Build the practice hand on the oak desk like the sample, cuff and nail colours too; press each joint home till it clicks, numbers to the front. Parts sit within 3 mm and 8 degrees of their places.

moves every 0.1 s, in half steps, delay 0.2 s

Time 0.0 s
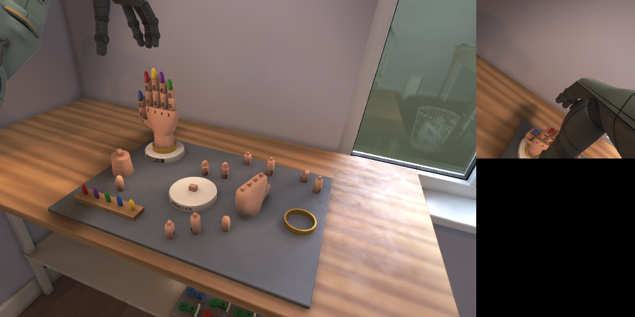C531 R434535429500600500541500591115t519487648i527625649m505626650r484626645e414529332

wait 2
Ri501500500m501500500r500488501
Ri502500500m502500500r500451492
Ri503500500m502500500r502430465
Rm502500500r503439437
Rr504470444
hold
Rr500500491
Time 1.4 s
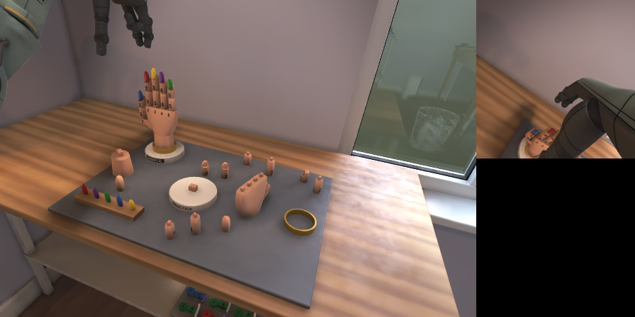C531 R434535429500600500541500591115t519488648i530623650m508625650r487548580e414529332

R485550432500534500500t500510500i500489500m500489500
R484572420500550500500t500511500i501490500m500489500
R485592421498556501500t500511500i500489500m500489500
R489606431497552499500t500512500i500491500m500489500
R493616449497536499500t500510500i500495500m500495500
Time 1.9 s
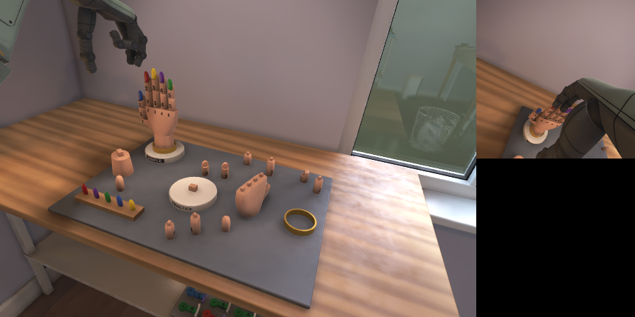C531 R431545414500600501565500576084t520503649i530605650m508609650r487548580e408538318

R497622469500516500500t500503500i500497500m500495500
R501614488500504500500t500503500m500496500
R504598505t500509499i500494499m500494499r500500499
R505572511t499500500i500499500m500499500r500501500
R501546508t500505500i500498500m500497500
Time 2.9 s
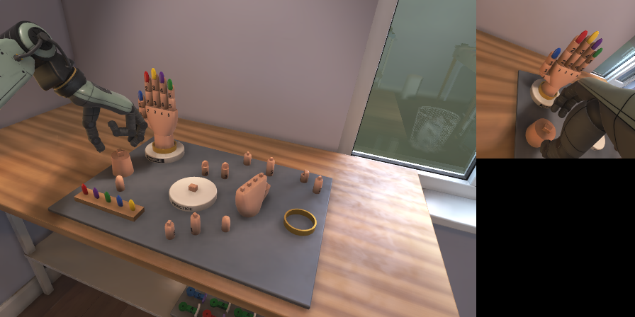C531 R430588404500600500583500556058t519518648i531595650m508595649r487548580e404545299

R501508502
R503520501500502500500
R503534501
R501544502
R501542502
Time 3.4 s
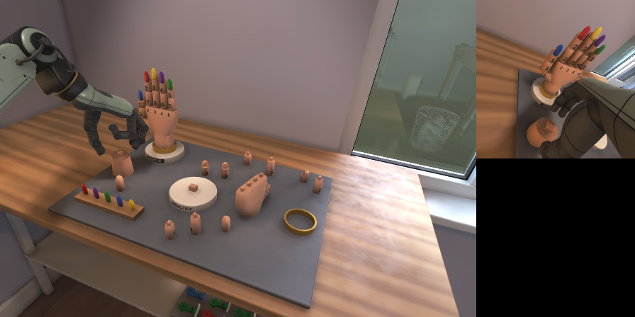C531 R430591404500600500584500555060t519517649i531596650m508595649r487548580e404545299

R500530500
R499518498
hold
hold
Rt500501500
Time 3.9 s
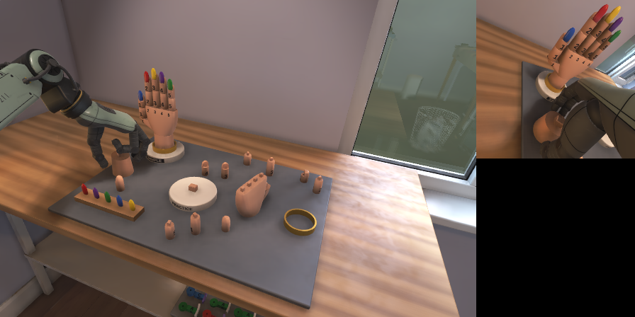C531 R430600404500600500584500555060t519517649i531596650m508595649r487548580e404546298

Rt500504500i500496500m500497500
Rt500505500i500495500m500496500
Rt500505500i500495500m500496500
Rt500504500i500495500m500496500
Rt500504500i500495500m500496500
Ri500495500m500496500
Rt500504500i500495500m500496500
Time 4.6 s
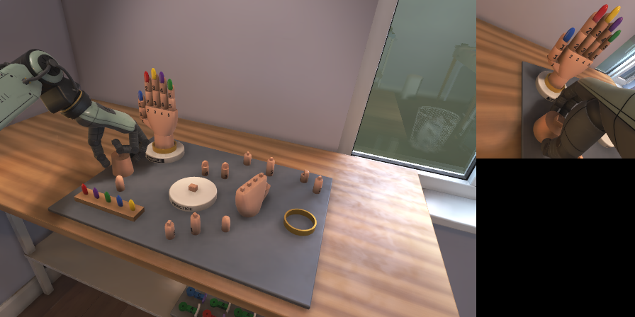C531 R430600404500600500584500555049t519522649i531590650m508591649r487548580e404546298

Rt500504500i500495500m500496500
Rt500504500i500499500m500496500
Rt500499500i500501500m500496501
Rt501509498i499495499m500497499r500500499
Rt502525494i499487497m500490497r500500497
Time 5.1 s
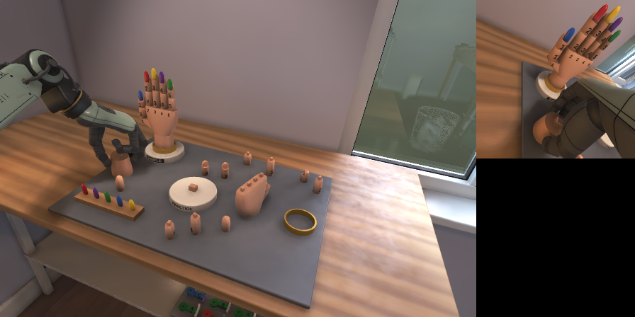C531 R430600404500600500584500555041t519525649i531585650m508585650r487548580e404546298

Rt503537488i498481495m500485494r500500496
Rt502529492i499485497m500488496
R502492499t503530491i498484496m500486495r500500496
R502480499t503530491
R510468498500496500500t503531491i498483496m499485495r500500497
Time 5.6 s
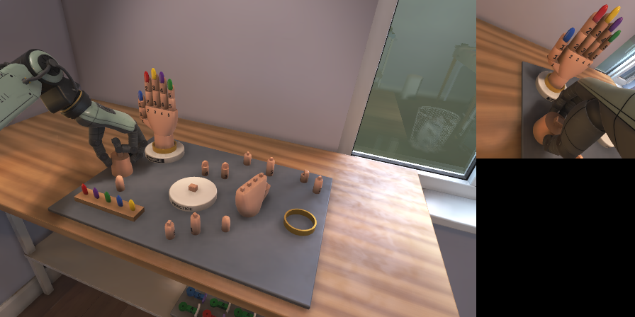C531 R430600404500600500584500555037t519528648i531583650m508584650r487548576e404546298

R524460489500490500500t503532490i498483495r500501497
R549460476500482500500t504534489i498482495m499484494r500501497
R575466467500474500500t505538487i497480494m499482493r500501497
R589474458500468500500t505541485i497479493m499481492r500501497
R591480458500466500500
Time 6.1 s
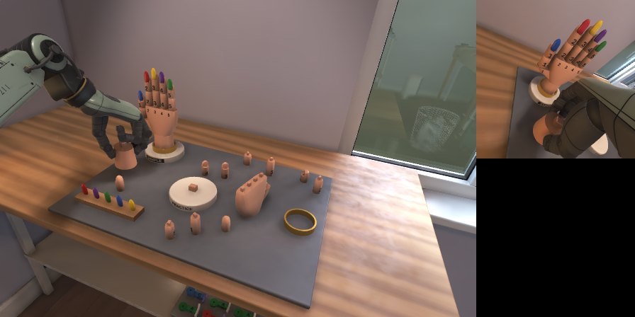C531 R436591402500600500579500561037t519528648i531583650m508584650r487549571e405546295

R592486457499466498500r499501498
R591490459501466497500m500481493r499502499
R589494458499468498500
R587498459499470498500
R573504468500478500500
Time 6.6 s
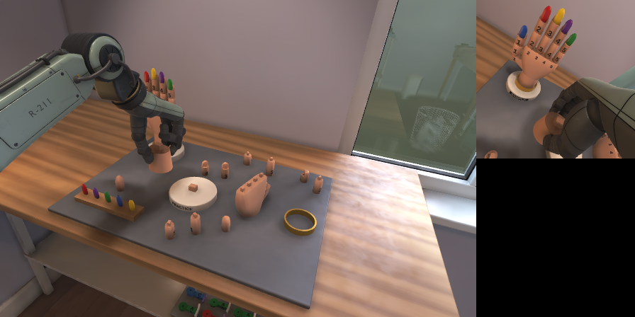C531 R461586390500600500555500583036t519528648i531583650m507584649r486551568e410547287

R553510477500486500500
R528518485499492498500
R509522496
R500518500
hold
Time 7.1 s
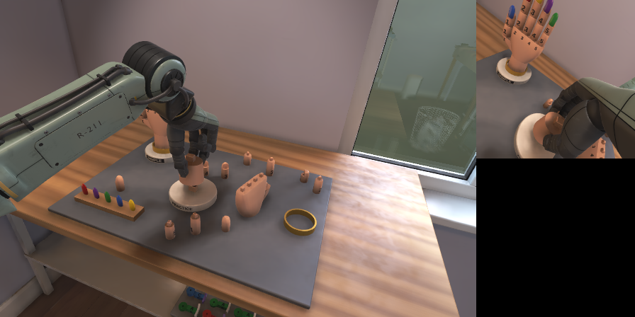C531 R479588382500600500538500592036t519528648i531583650m508584649r486552568e416547288

R500502500
hold
hold
R502500499501502502500
R504502500502506504500
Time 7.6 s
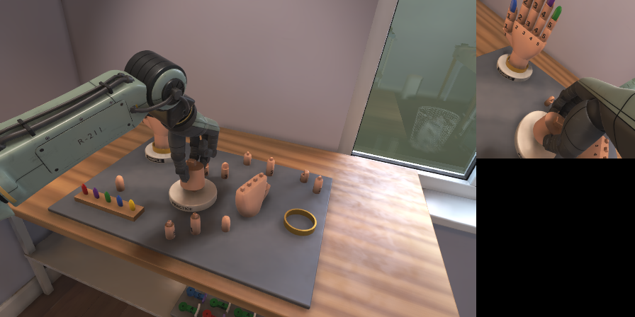C531 R479590382500600500539500592036t519528648i531583650m508584649r486552568e416547288

R504504500503508503500
R502508499
R499510498
R500508500
R500510500
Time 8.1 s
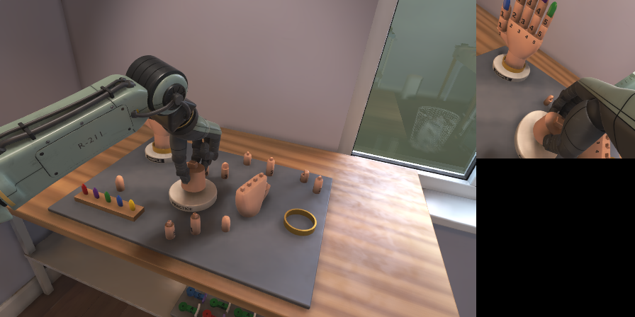C531 R479592382499600502542499591036t519528648i531583650m508584649r486552568e415547288

R500510500
R500510500
R500510500
R500510500
R500510500
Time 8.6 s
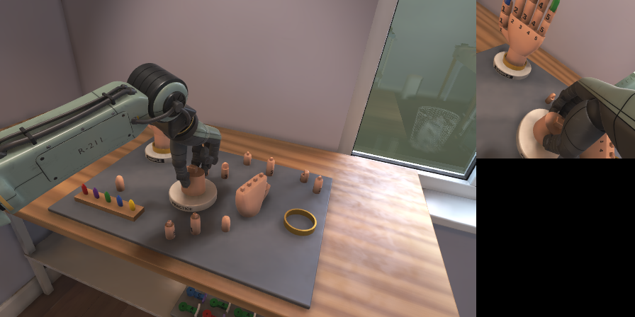C531 R479595382498600502542499591036t519528648i531583650m508584649r486552568e415547287

R500516500t506540486i497479494
R500520500
R500524500
R500528500t504541485m499482493
R500532500
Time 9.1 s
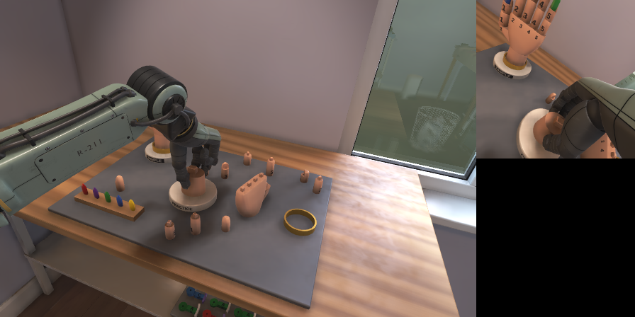C531 R479595382499600502542498591036t519528648i531583650m508584649r486552568e415547287

R500536500
R500536500
hold
hold
R501518497t503530492i498485496m500487496
R501504497t501509498i500496499m500496499
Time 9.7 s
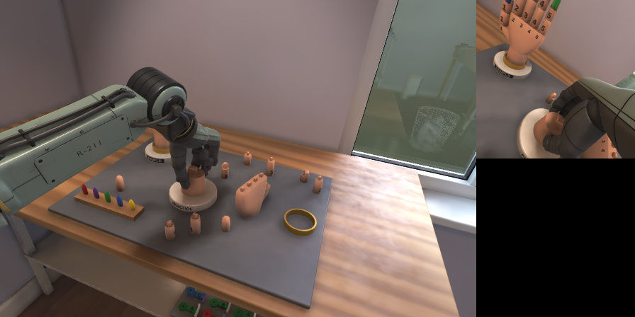C531 R479595382499600502542498591036t519527648i531582650m508583649r486552568e415547288

R500502500t500499500i500499500m500499500
R499500498500500500500i500501500m500501500
R499488498t499500500
R499474498t500500499i500501500m500501500
R500454500t500497500i500503500m500502500
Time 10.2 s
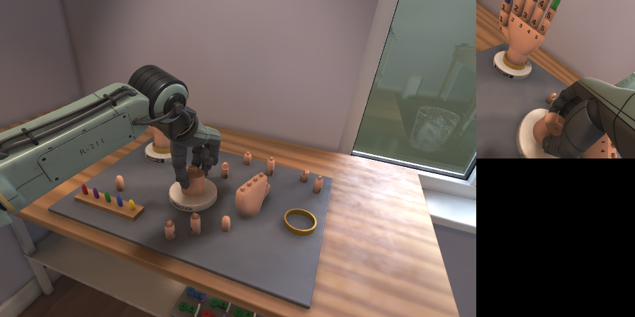C531 R479595382498600502542499591040t519525648i531584650m508585649r486552568e415547287

R503444501t500494500i500507500m500507500r500498504
R511446504500506500500t500491501i500510500m500510500r500499506
R522458506498514501500t501490501i500511500m500512500r500499506
R549466502498528501500t501490500i500511500m500512500r500499506
R578472494498544501500t501490500i500511500m500512500r501498505
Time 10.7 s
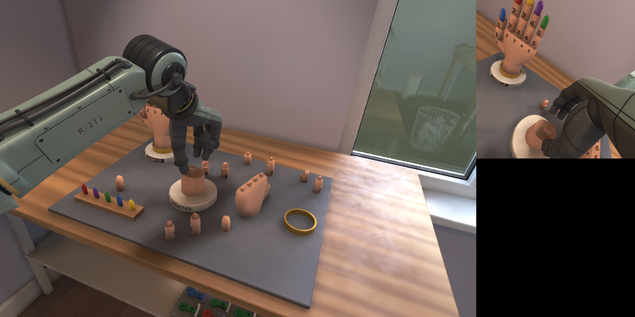C531 R480583382499600502544499590052t519520648i531591650m508592650r486550571e417546289

R603480481500560500500t500490500i500510500m500510500r501498505
R615488469499572498500m500506500
R616500460497580499500m500502500
R610510456497582499500
R603522452497580499500
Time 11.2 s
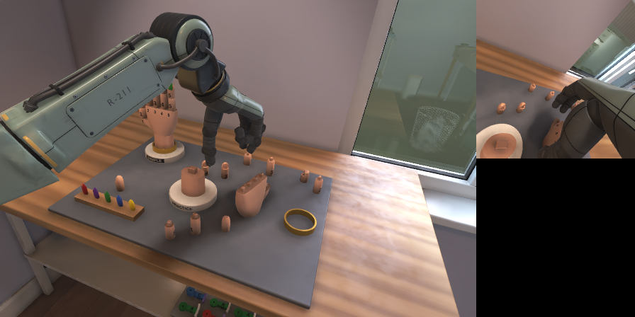C531 R503576378498600502580500560083t519505649i531607650m508608650r487548579e425543296

R599532452497578499500
R584546456497568499500
R569556463497558497500
R549564472497548497500
R529568483499538498500
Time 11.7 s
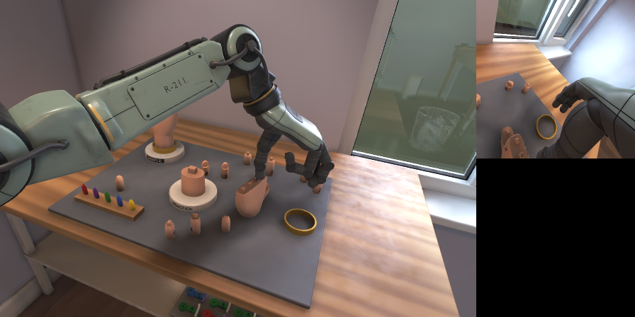C531 R531584365498600501599502490085t519504649i531608650m508609650r487548580e438536306

R513558490499526498500
R505540496499512498500
R500522500500504500500
hold
hold
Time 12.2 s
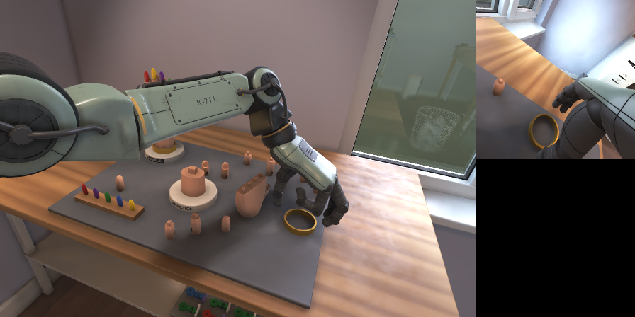C531 R539599361499600501591501459085t519504649i531608650m508608650r487548580e446530312

R500512500498500496500
R500524500
R499524503499500498500
R501518502
R500510500
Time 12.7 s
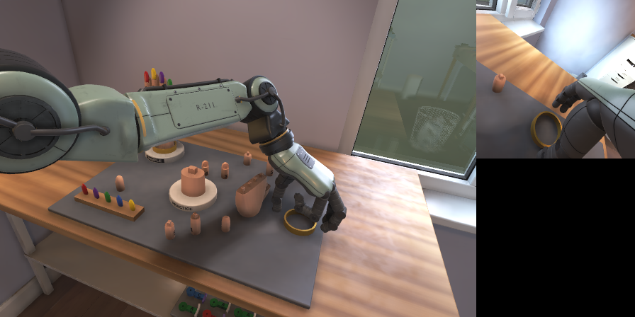C531 R539603361500600500591500459085t519504649i531608650m508608650r487548580e446530313

hold
hold
Rt500503500i500497500m500496500
Rt500505500i500496500m500495500
Ri500496500m500495500
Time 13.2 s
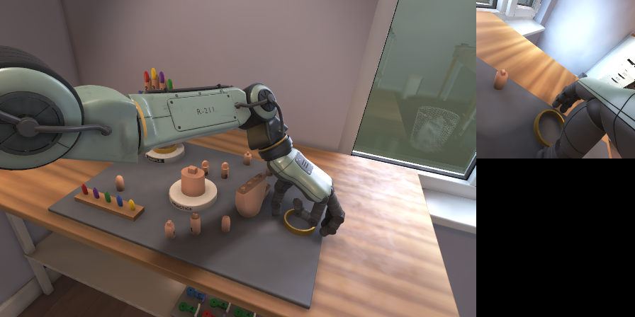C531 R539605361500600500591500459085t519504649i531608650m508608650r487548580e447529313

Rt500504500i500496500m500495500
Rt500504500i500496500m500495500
Rt500504500i500496500m500495500
Rt500504500i500495500m500495500
Rt500504500i500495500m500495500
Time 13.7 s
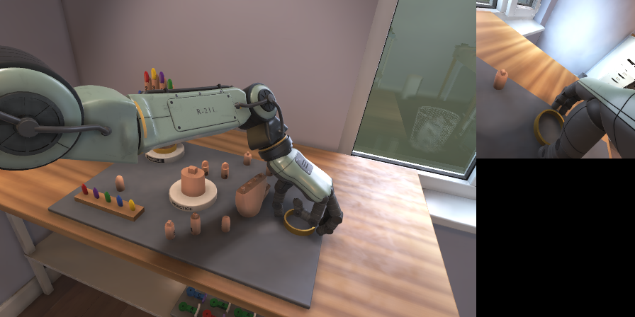C531 R539605361500600500591500459073t520510649i531602650m508601650r487548580e447530313

Rt500504500i500495500m500495500
Rt500499500i500495500m501500500
Rt500502500i500499500m500499500
Rt500509499i499497499m500497499r500500498
Rt501516499i499495499m500493499r500500496
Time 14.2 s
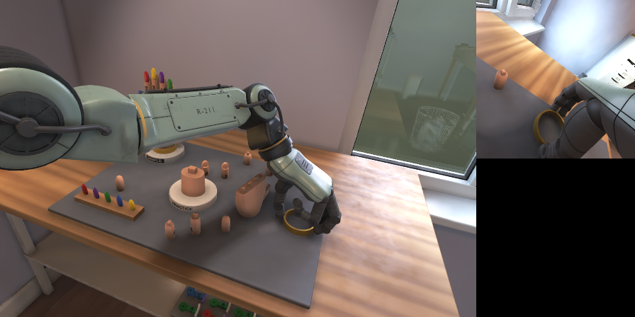C531 R539605361500600500591500459065t520512649i531596650m508596650r487548580e447530313

Rt501516499i499493500
R500492500t501516499i499491500m500491499r500500496
R500478500r500500497
R496460502500494500500m500491498r500500497
R491440504500484500500t501516498r500500497
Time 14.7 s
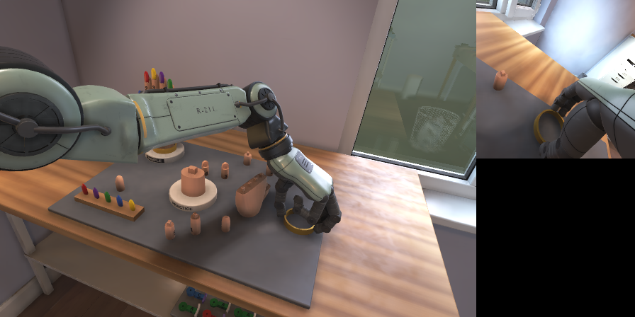C531 R539604361500600500591500459062t520515649i531596650m508595650r487548575e447530313

R483428505500476500500
R465428511500470500500r500501497
R450432516500466500500
R429442523500458500500
R407454532498448501500r499501498
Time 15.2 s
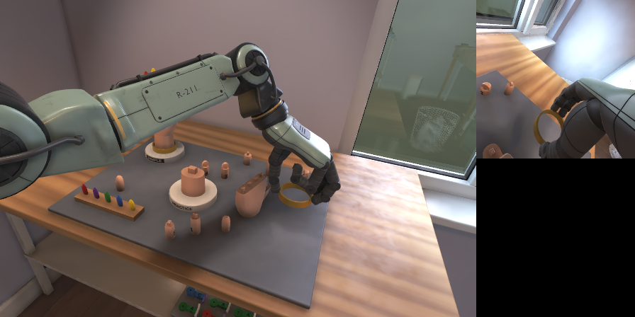C531 R533586363501600500598499478062t520514649i531595650m508595650r487549570e440535308

R390468538499442503500
R378482541501440502500
R374494542501440502500r500502499
R375504544501442502500
R388512539501452502500
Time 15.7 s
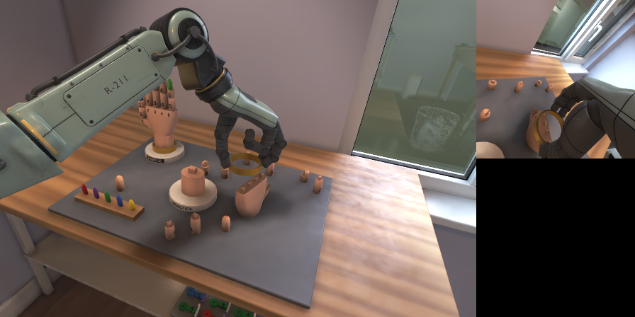C531 R505576373501600500596499529062t520514649i531595650m508595650r486550568e424543298

R407516532501464502500
R438524523501478502500
R468534512499488503500
R487538506
R496536502
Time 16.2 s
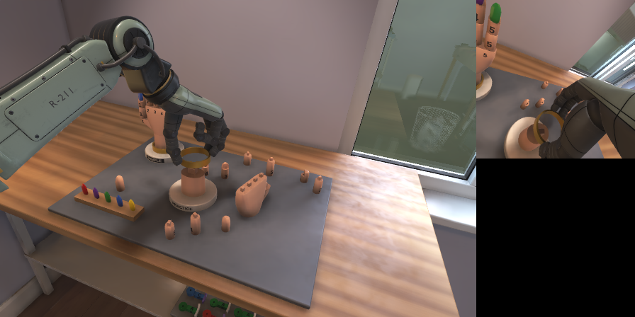C531 R480580381502600500580499560062t520514649i531595650m508595650r486552567e414547290

R497526499
hold
R500500500
hold
hold
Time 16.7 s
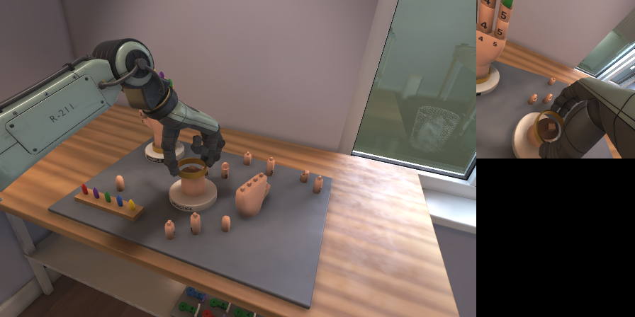C531 R479587382501600500579500561062t520514649i531595650m508595650r486552567e412547288

R502502499503500501500
R504506498
R504514498
R503522501502500499500
R501530502
R500536500
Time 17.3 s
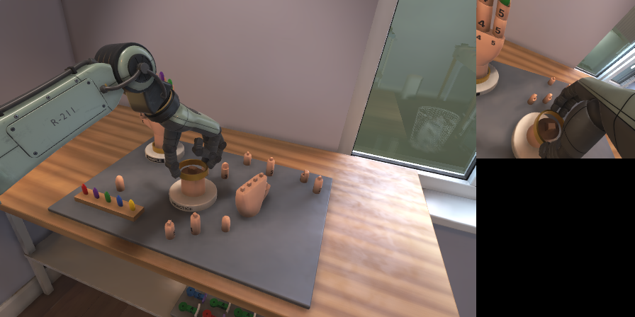C531 R480588382500600501579499561062t520514649i531595650m508595650r486552567e412547288

R500536500
R499532498
R499524498
R500516500
R498512501
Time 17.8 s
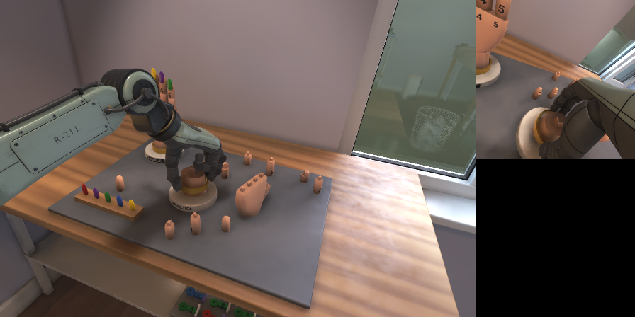C531 R480598382500600502579499561062t520514649i531595650m508595650r486552567e412547287

hold
R500502500
hold
hold
Rt500516499i500493499m500493499
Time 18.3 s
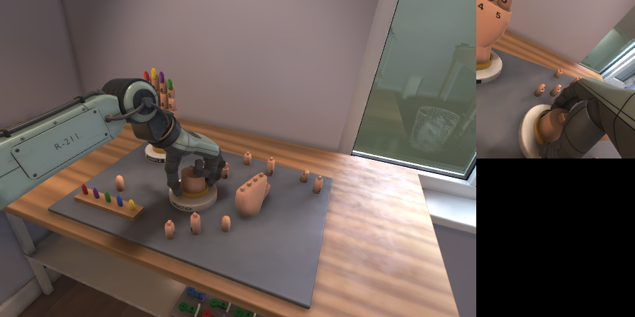C531 R480601382500600502579499561062t520514649i531595650m508595650r486552567e411547287

Rt500508500i500496500m500496500
Rt500499500i499500500m500499500
Ri499501500m500501500
hold
Rt501500500i500501500m500501500
Rt500499500i500502500m500502500
Rt500495500i500506500m500506500r500499501
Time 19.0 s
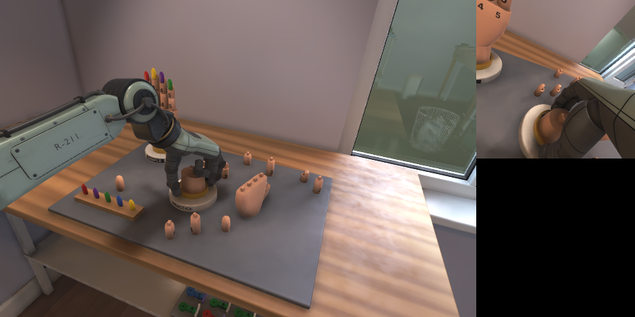C531 R480601382500600502579499561065t519512649i530597650m508596650r486552567e412547287

Rt500493500i500508500m500508500r500498506
Rt500496500i500506500r500497508
Rt500499500r500497508
Rt500501500r500499506
Rt500501500r500500504
R500498500t500501500r500500503
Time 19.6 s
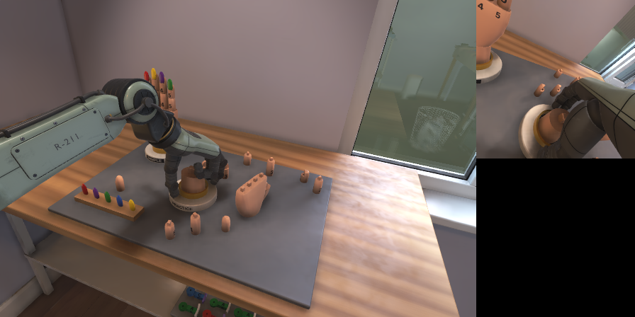C531 R480601382500600502579499561079t520507649i530604650m508604650r486549575e411547287

hold
R500490500
R500478500
R502454499500510500500
R504428498498528501500
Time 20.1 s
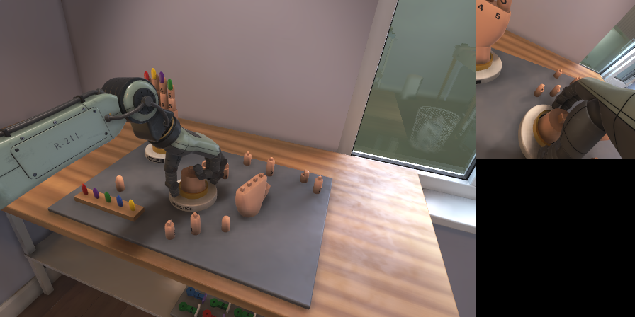C531 R480600382500600502579499561078t520508649i530604650m508605650r486548580e412547287

R514414496498548501500
R527410492498566501500
R546426486498576501500
R564452482498578501500
R579480476496578502500
